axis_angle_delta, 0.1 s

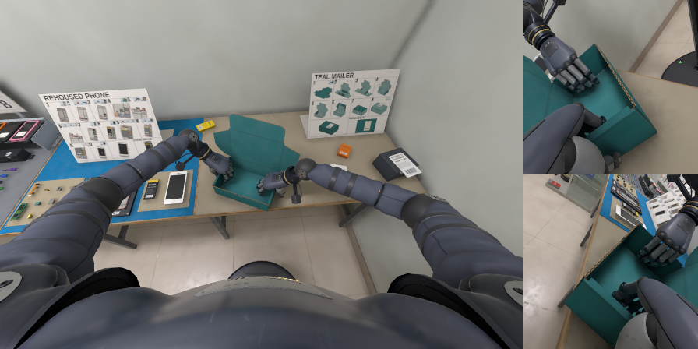R 446 -32 840, -1 0 -100, 18 98 -1, 58, tips 15 10 124, 21 83 125, 4 83 125, -13 83 122, -28 86 109. L 516 179 849, 1 1 -100, 32 95 1, 3, tips 15 -38 123, 22 -56 124, 4 -57 124, -12 -58 121, -27 -58 110. Base. Head 1 57. Camera 116 2 1508, 54 1 -84, 2 -100 0

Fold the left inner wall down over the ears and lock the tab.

right position: -0.2 -0.5 -1.6; rotation: -0.86 0.51 0.01 2.9; gripper: 6.4; thumb: 0.0 0.0 0.0; index: 0.0 0.0 0.1; middle: -0.1 1.2 0.3; ring: 0.0 0.0 0.0
left position: 0.1 -0.3 0.1; rotation: -0.73 0.64 -0.23 0.3; gripper: 0.0; thumb: 0.4 -3.4 -1.9; index: -0.2 1.7 -0.8; middle: 0.0 0.8 -0.4; ring: 0.1 0.4 -0.1; little: 0.0 0.0 0.0
base: 0.0 0.0 0.0
head: -0.2 -0.1
